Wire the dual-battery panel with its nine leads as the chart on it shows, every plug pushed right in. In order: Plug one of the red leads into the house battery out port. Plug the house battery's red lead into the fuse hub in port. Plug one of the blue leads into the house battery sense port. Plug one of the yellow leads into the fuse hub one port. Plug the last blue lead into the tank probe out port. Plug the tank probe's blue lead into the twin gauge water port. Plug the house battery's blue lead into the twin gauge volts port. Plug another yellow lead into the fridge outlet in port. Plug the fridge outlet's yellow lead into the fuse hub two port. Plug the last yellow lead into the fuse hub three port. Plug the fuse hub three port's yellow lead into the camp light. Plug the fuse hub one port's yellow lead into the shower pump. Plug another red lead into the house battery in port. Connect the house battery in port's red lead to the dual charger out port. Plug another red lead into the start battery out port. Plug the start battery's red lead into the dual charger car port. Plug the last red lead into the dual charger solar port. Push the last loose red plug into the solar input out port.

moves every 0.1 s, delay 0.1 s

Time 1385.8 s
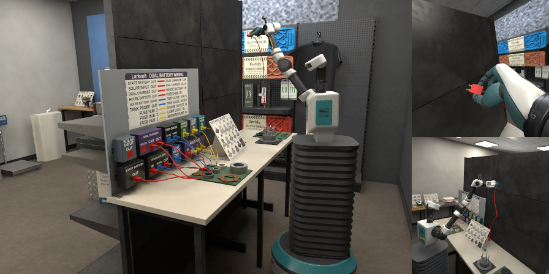C513 R590435871418545536512452587010t516528624i515562625m507545563r490543556l478541551e643496799

R504492495502500501500
hold
hold
hold
hold
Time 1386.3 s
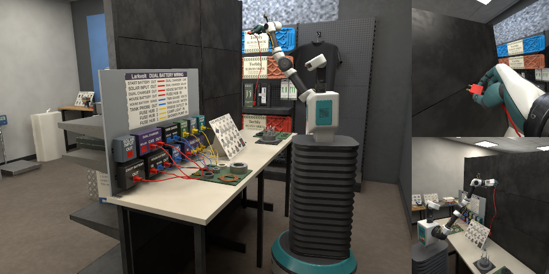C513 R592431869417542537513450586010t516528624i515562625m507545563r490543556l478541551e644495798

hold
hold
hold
hold
hold
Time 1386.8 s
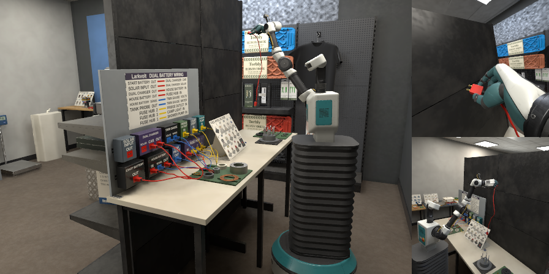C513 R592431869417542537513450586010t516528624i515562625m507545563r490543556l478541551e644495798

B500502500
B501505500
B503510500
B504515500
B505520500
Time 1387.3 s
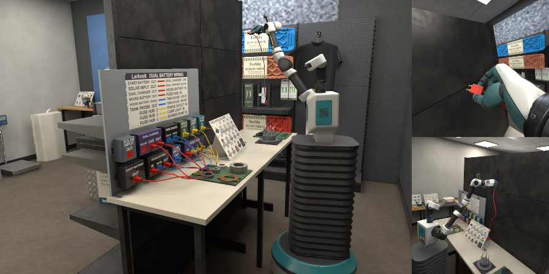C513 R591431868417542537513450586010t516528624i515562625m507545563r490543556l478541551e643495796

B506524500
B508528500
B509532500
B510536500
B511539500
